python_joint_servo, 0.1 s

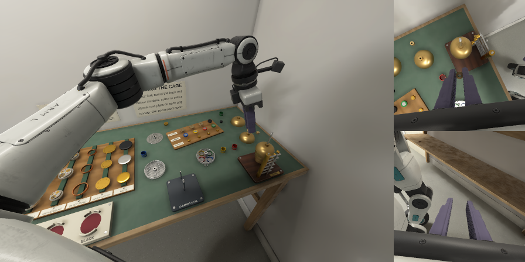R joints -12 59 -43 95 -44 41 -124, 244 -161 702, 13 88 -46, 99 -14 0, 30. L joints 99 12 -89 61 102 -79 163, 590 -8 1049, 12 -30 -95, -92 -39 1, 15. Torso joints 381. Base. Camera 150 31 1360, 72 28 -64, 36 -93 0
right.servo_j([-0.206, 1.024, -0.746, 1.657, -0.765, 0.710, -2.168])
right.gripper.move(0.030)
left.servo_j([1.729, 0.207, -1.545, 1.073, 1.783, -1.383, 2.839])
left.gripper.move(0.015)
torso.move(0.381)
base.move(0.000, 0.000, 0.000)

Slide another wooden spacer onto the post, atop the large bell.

right.servo_j([-0.206, 1.024, -0.746, 1.658, -0.766, 0.708, -2.167])
left.servo_j([1.735, 0.067, -1.531, 0.925, 1.764, -1.383, 2.859])
left.gripper.move(0.000)
